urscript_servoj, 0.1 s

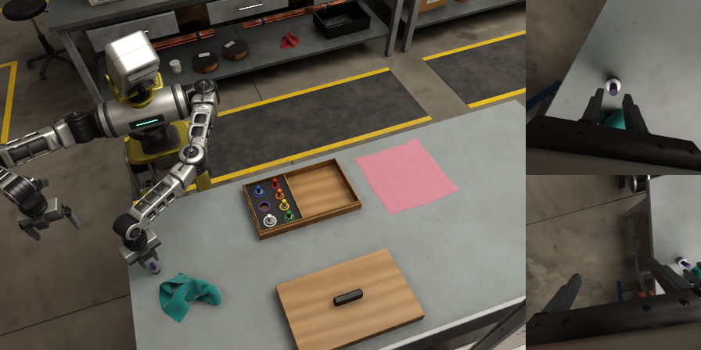R joints 112 70 -92 107 -77 105 -142, 390 -340 212, 0 0 -100, 0 100 0, 110. L joints 87 -17 -85 38 -97 91 -102, 509 -109 77, 0 1 -100, -38 92 1, 32. Torso joints 363. Base. Camera 1214 143 1238, -61 13 -78, 30 95 -8
servoj([1.9561, 1.2288, -1.6118, 1.8678, -1.3475, 1.8381, -2.4727]) # right
rq_move(0) # right
servoj([1.5146, -0.3034, -1.4893, 0.6620, -1.6881, 1.5932, -1.7878]) # left
rq_move(180) # left
set_torso([0.363])
set_base([0.000, 0.000, 0.0000])

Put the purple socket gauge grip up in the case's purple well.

servoj([1.4910, -0.3051, -1.5020, 0.6569, -1.6970, 1.5713, -1.7903]) # left
rq_move(184) # left
